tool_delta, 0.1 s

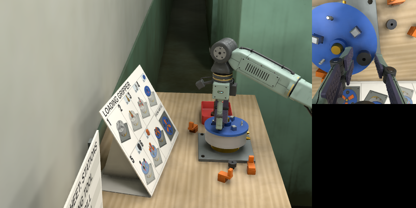R 216 664 1367, 1 100 -1, -25 0 -97, 40. Base. Camera 1656, 0 40 92, 100 0 0

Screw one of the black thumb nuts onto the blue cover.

R500500500500500496501 B500500500
